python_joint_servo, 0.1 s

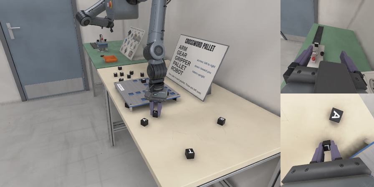R joints 24 95 -132 73 19 21 40, -65 -741 861, 0 0 -100, -81 59 0, 24. L joints -66 -9 44 143 37 -49 36, 0 637 1109, 0 91 -42, 100 0 -1, 94. Torso joints 542. Base. Camera -383 -1396 1324, 31 84 -45, 94 -35 -2
right.servo_j([0.423, 1.661, -2.306, 1.280, 0.334, 0.359, 0.693])
right.gripper.move(0.024)
left.servo_j([-1.158, -0.152, 0.771, 2.503, 0.642, -0.859, 0.626])
left.gripper.move(0.094)
torso.move(0.542)
base.move(0.000, 0.000, 0.000)

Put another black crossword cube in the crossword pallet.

right.servo_j([0.359, 1.718, -2.204, 1.366, 0.287, 0.336, 0.693])
right.gripper.move(0.015)
left.servo_j([-1.154, -0.154, 0.767, 2.499, 0.646, -0.855, 0.620])
torso.move(0.544)
